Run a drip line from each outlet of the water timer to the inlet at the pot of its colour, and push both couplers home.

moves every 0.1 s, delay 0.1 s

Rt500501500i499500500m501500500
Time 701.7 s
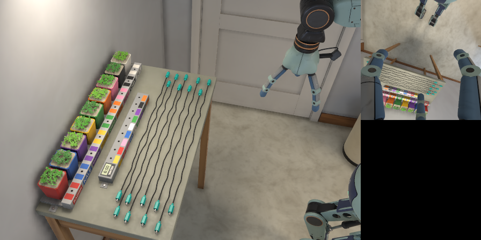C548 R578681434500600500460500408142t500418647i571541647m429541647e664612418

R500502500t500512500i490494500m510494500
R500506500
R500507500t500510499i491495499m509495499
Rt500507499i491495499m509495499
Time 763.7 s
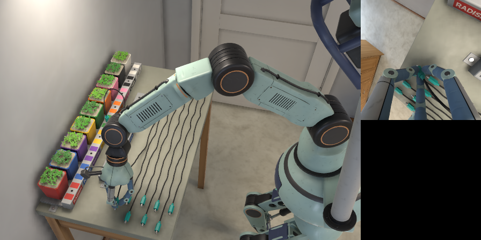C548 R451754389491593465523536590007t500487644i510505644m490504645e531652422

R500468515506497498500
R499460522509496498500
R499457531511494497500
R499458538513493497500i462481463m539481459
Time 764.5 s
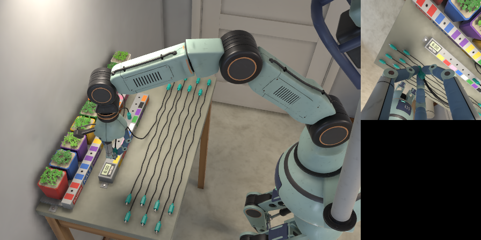C548 R451724421501600498508502600007t500488644i510505644m490505645e536645427

R499491558517491498500
R499497559517491499500
R499504558516492500500
R500511558515492500500t500528480i462481463m540481458
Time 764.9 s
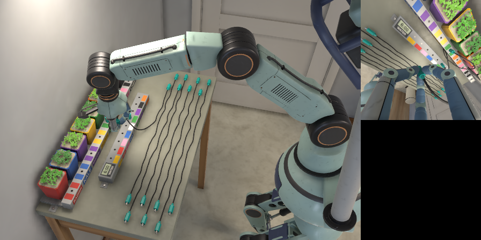C548 R451721443502598519497481598007t500488644i510505644m490505645e535646430

R500521554515492500500
R500530548514493501500
R500535535510495501500
R500536521507496501500
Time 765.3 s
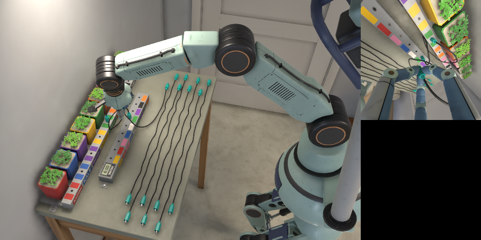C548 R451731466499593538487462592007t500488644i510505644m491505645e535647435

R500530510
R500520504
R500511501
hold
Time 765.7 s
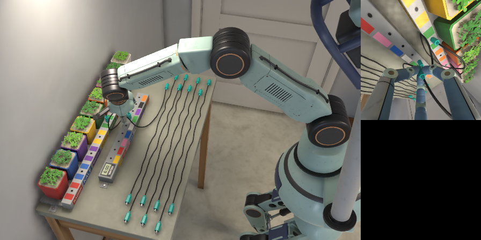C548 R451741470497591542485458590007t500488644i510505644m491505645e532650436

Rt500528481i462482462m541481457
hold
hold
R500510499501500500500
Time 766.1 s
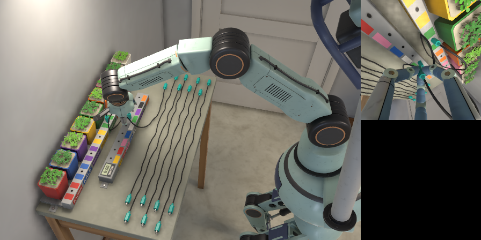C548 R450742470497591542485458590007t500488644i510506644m491505645e532651436

R500519499
R500522499t500530478i463479462m538478460
R500520499
R501516499
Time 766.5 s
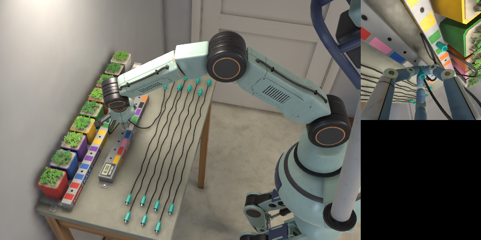C548 R450750470497590543485457589007t500488644i510505644m490505645e530654436

R500513499
R500511499
R500511500
R500511500
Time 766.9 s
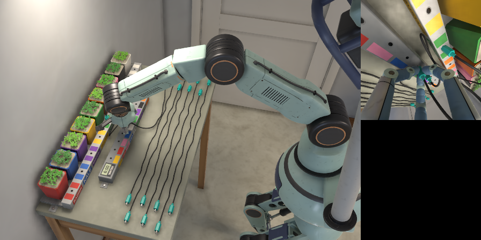C548 R450754469497590543485457589007t500489643i509506644m490505645e529656436

hold
hold
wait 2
R500513501
R500517501
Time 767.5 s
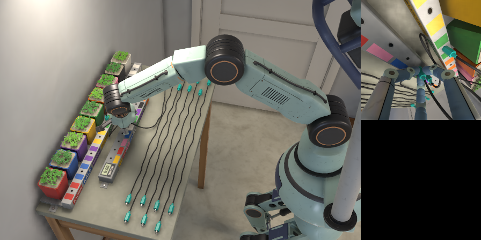C548 R450754469496590543486457589007t500490643i509507644m490506645e528656436

R500520501
R499521501
R500520501t500526481i464476463
R500517502
